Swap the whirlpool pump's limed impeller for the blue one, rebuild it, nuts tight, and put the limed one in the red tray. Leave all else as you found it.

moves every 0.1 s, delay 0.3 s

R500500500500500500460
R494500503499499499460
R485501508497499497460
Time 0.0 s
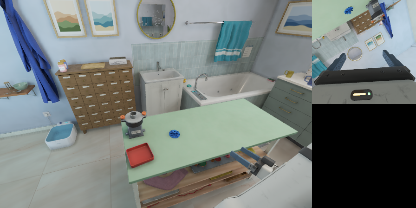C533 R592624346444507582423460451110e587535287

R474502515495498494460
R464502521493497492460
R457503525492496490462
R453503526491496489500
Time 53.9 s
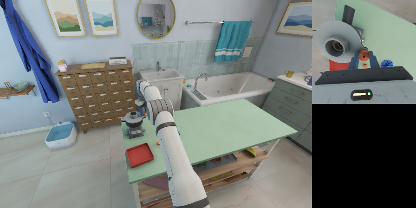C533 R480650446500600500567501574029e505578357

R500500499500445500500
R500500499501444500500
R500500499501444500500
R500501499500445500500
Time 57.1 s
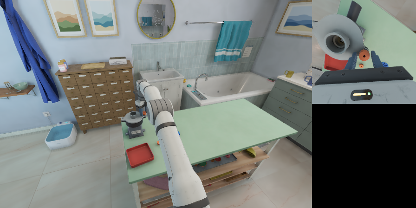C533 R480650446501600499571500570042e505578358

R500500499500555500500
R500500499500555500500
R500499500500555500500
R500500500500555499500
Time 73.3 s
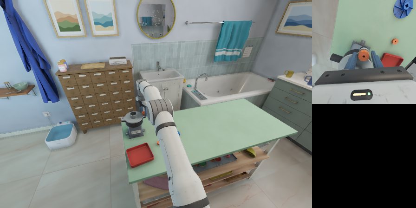C533 R480650446501600499563499422042e505578358

R500499500500555499500
R499500500501555500500
R500500500501555500500
R500499500500552500500
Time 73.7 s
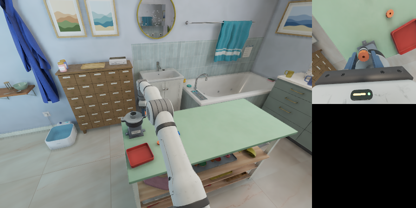C533 R480650446501600499474499403042e505578358

R500499500500532500500
R500500500500511500500
hold
R500500500500500500500
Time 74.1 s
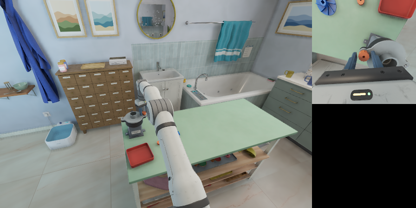C533 R480649446500600499417500444042e505578358

R500500500500500500460
R500499499500500500460
R500499499500500500460
R500500500500500500467
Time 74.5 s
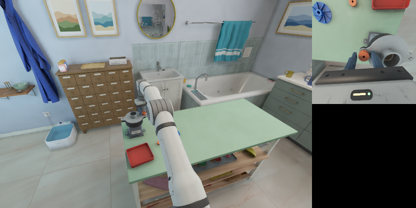C533 R480650446500600499412500452042e505578357

hold
hold
R500500500500496500500
R500500500500477500500
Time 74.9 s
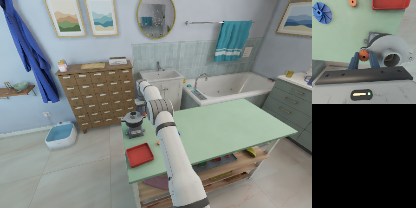C533 R480650446500600499412500452029e505578357

R500500500500456500500
R499500500500446500500
R499500500500445500500
R499500499500445501500
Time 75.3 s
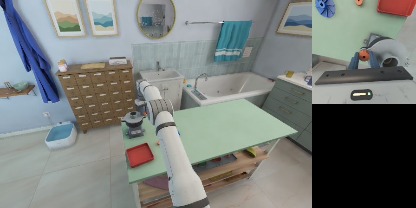C533 R480650446501600499426500433029e505578357

R499500499500445501500
R499500499500445500500
R499500499499444501500
R499500499499444501500
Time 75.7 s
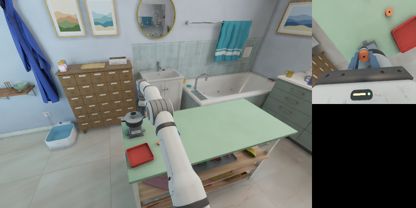C533 R480650446501600499500499400029e505578357

R499500498500445501500
R499500498499445501500
R499500498499445500500
R500500498499445500500
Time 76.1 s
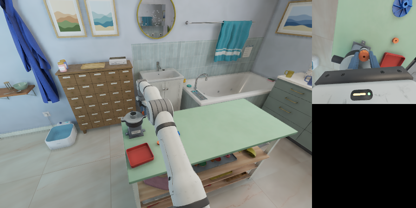C533 R480649446501600500574499433029e505578357

R500500498499444501500
R500500498499444500500
R500500498499445500500
R500500498499445500500
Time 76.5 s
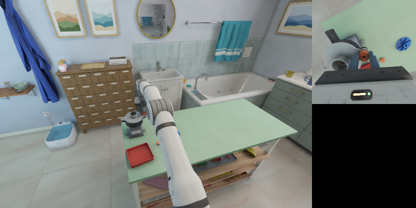C533 R480649446501600500598499521029e505577357

R501500498499445500500
R501500498499445500500
R501500498499445500500
R501500499499445500500
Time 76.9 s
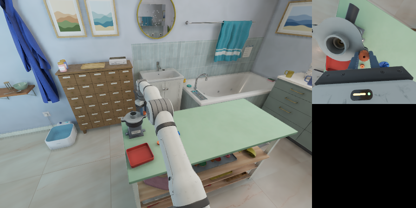C533 R480649446500600500551500586029e505577357

R501500499499445500500
R501500499499444500500
R501500499499444500500
R501500499500445500500
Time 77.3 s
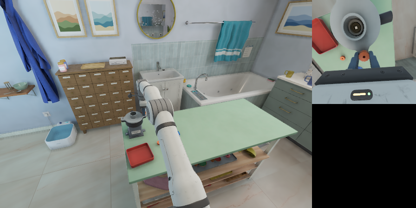C533 R480649446500600500480500598029e505577357

R501500499500445500500
R501500500500445499500
R500500500500449500500
R500500500500468500500
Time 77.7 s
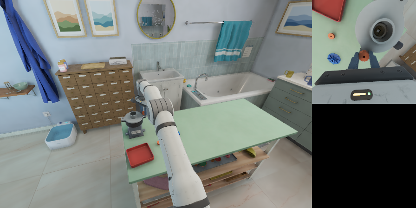C533 R480649446500600499409500542029e505577357

R500500500500488500500
hold
hold
R500500500500500500513
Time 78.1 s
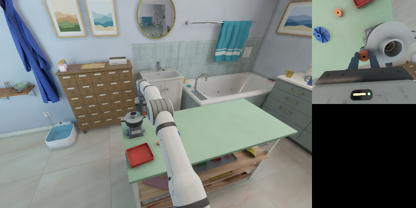C533 R480649446500600499400500494029e505577357

hold
hold
hold
hold
hold
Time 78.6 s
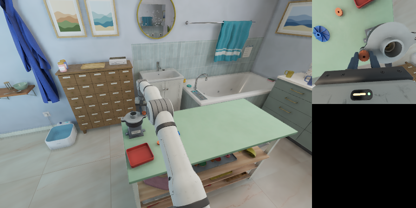C533 R480649446500600499400500493035e505577357

R500499500500504500500
R500499500500524499500
R500500499500544499500
R500500499500553500500
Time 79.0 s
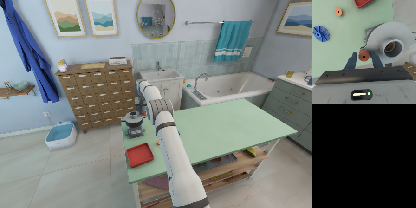C533 R480649446500600499400500494042e505578357

R500499500500555500500
R500499500500555500500
R500500500500555500500
R500500499500555499500
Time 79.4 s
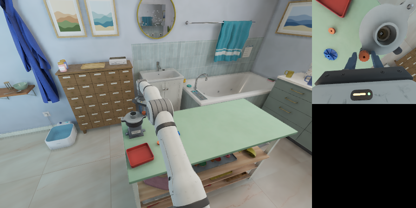C533 R480649446500600499417501555042e505578357

R501500500500555499500
R500500500500555500500
R500500500500556500500
R500499499500556500500
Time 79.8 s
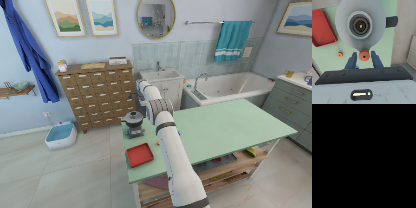C533 R480649446501600499495501600042e505578357

R500499499500555500500
R500499500500555500500
R500500500500555499500
R500500500500555499500
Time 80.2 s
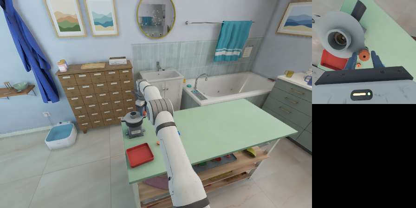C533 R480649446500600499564500577042e505578357

R500500500500555500500
R501500500500555500500
R501500500500556500500
R500500499500556500500
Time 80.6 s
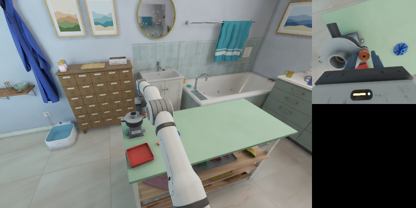C533 R480649446501600499600499495042e505578357

R500499499500555500500
R500499500500555500500
R500499500500555499500
R500500500500555499500
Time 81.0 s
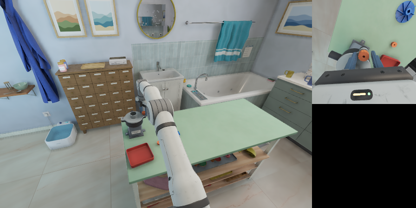C533 R480649446500600499563499422042e505578357

R499500500500555500500
R500500500500555500500
R501500499500555500500
R500500499500555499500
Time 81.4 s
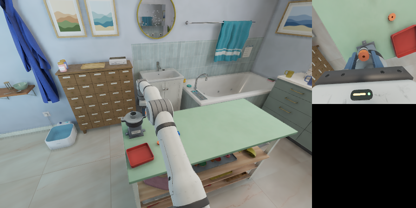C533 R480649446501600499495499400042e505578358

R500499500500552499500
R500500500501532500500
R500500500501511500500
R500499500500502500500
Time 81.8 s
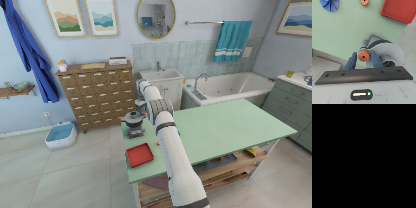C533 R480649446501600499423500436042e505578358

hold
hold
R500499499500499500460
R500499499500500500460
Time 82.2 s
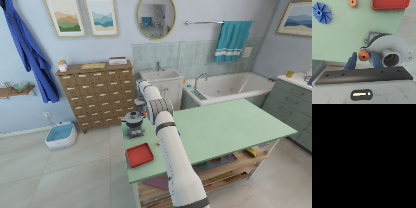C533 R480649446500600499412500452042e505578357

R500500500500500500460
R500500500500500500461
hold
hold
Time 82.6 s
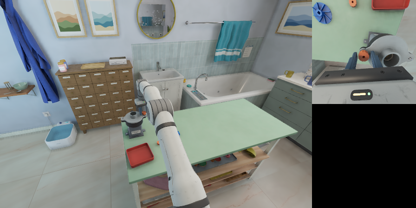C533 R480649446500600499412500452035e505578357

R500500499500496500500
R500500499500477500500
R500499499500456500500
R500499499500446500500
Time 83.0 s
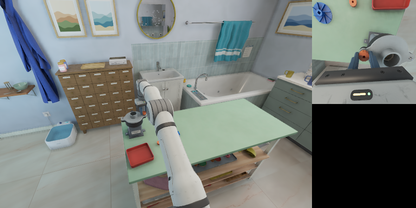C533 R480649446501600499413500452029e505578357

R500500499500444501500
R499499499500444501500
R499499499500444501500
R499499499499444501500
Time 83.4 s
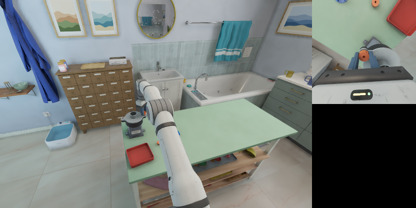C533 R480649446501600499459500409029e505577357

R499499499499444501500
R499499499500444501500
R499499499500444501500
R499499498499445500500
